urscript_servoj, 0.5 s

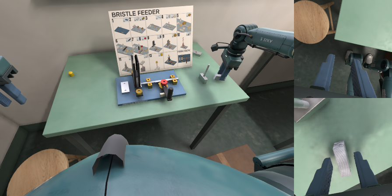R joints 90 57 -106 58 -82 77 -68, 527 -498 830, 0 0 -100, 93 -37 0, 37. L joints 130 63 -123 114 -73 87 45, 401 300 983, 0 0 -100, 0 -100 0, 29. Torso joints 334. Base. Head -12 50. Camera 105 -16 1258, 63 -13 -77, -21 -98 0
servoj([1.5726, 0.9952, -1.8433, 1.0137, -1.4225, 1.3458, -1.1935]) # right
rq_move(170) # right
servoj([2.2704, 1.1062, -2.1405, 1.9866, -1.2743, 1.5219, 0.7823]) # left
rq_move(189) # left
set_torso([0.334])
set_base([0.000, 0.000, 0.0000])
set_head([-0.2105, 0.8714])

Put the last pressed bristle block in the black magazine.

servoj([1.5612, 0.9914, -1.8426, 1.0065, -1.4211, 1.3360, -1.1969]) # right
rq_move(255) # right
set_base([0.000, 0.000, -0.0001])
